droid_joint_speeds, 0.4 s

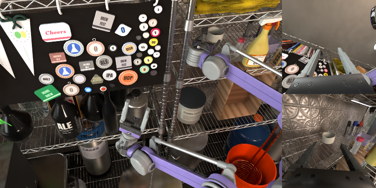R joints 16 17 84 -76 68 -91, 525 -548 1318, 10 -97 -23, -99 -11 -1, 80. L joints -11 42 115 -8 -102 -116, 550 34 1359, -17 -9 98, -96 -22 -18, 61. Torso joints 331. Camera 256 459 1945, 39 -59 -71, -83 -55 0

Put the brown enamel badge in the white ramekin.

[0.05, -0.01, -0.05, 0.01, -0.05, -0.01, 0.00, 0.00, -0.01, 0.00, 0.00, 0.00, 0.00, 0.24, 0.000]
